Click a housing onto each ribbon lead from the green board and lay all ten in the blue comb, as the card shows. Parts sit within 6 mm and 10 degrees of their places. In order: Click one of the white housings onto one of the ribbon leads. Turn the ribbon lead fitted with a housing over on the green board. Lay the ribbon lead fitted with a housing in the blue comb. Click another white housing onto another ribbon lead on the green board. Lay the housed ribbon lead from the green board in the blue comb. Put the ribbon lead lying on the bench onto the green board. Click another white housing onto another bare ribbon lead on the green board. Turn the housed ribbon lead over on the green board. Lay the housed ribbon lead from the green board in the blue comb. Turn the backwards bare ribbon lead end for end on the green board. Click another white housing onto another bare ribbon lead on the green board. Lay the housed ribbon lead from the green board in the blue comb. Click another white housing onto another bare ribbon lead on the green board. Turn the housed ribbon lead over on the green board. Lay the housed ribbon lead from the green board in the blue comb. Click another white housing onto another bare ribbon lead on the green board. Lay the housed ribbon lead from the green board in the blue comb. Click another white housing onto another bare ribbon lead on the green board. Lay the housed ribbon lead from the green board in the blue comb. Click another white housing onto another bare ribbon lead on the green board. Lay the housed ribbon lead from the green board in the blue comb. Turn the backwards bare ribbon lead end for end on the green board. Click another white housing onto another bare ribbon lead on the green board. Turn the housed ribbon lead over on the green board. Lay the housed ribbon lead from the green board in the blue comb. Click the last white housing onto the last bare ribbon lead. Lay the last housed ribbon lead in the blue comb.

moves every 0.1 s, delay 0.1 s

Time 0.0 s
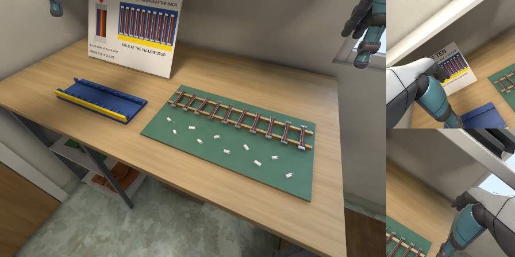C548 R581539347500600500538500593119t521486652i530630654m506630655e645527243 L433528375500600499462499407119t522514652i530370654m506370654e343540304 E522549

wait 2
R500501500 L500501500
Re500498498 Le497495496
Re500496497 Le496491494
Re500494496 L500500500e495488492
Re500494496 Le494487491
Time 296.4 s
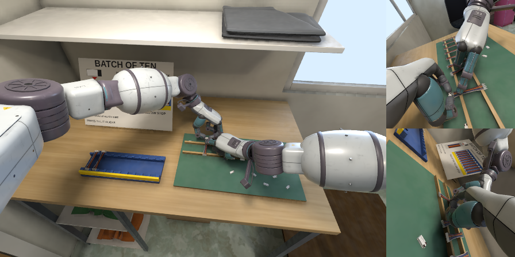C544 R529648368508589546425475561000t544596617i540637649m507550580e642561286 L510650384495598479400495501004t524461634i527429636m509444579e409562328 E500546

R500515501i505478506
L500502501t502491496i501506498
L500503501
hold
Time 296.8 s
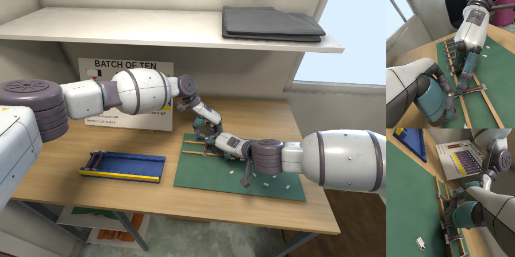C544 R528648369508588546425475561000t544596617i541635650m507550580e642561286 L510651384495598479400495501004t524460633i527428636m509444579e410562328 E500546

hold
L500502502
Ri504481505 L500502501
hold
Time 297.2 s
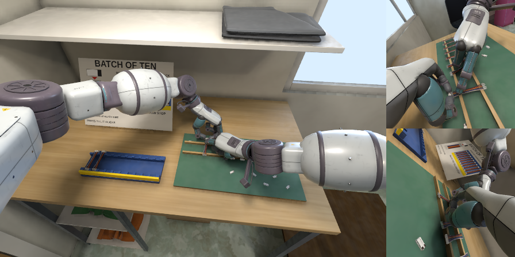C544 R528648369508588546425475561000t544596617i541635650m507550580e642561286 L510651384495598479400495501004t524460633i527428637m509444579e410562328 E500546

L500501501
L501501501
L502501501
Ri504481505 L502501501
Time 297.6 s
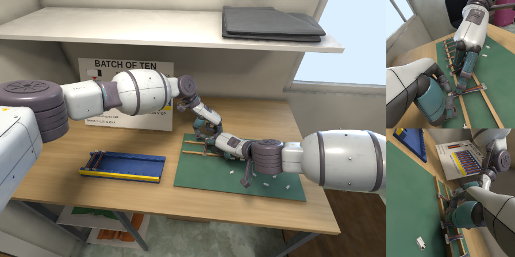C544 R528648368508588546425475561000t544596617i540635650m507550580e642561286 L511651384495598479400495501004t524460633i527428637m509444579e410562328 E500546

Ri504482505 L502501501
hold
Ri504482504 L503501501500502500500
L502501500500504500500
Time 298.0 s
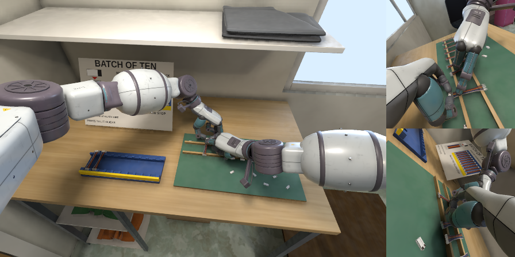C544 R528648368508588546425475561000t544596617i540635650m507550580e642561286 L511651384495598479400495501004t524460633i527428637m509444579e410562328 E500546

Ri504483504 L502501500499506500500e508498503
L501502500499507500500
L501502500500506501500
hold
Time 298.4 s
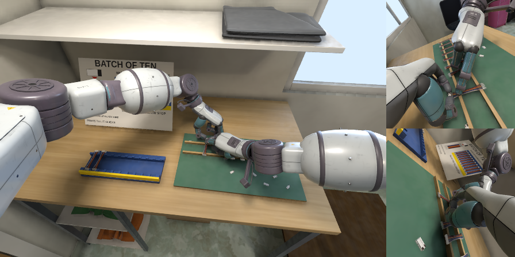C544 R528648368508588546425475561000t544596617i540635650m507550580e642561286 L511651383493598479401495510004t524461634i527428636m509444579e413562329 E500546

Ri504483505
hold
hold
Ri504483505 L500502499
L500502498
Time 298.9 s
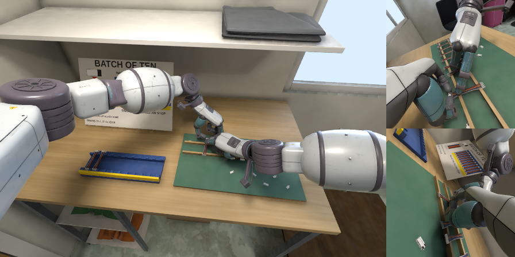C544 R528648368508588546425475561000t544596617i540636650m507550580e642561286 L511651383492598480401494511004t524461634i527429636m509444579e413562329 E500546

hold
Ri504484505 L500502500
hold
hold
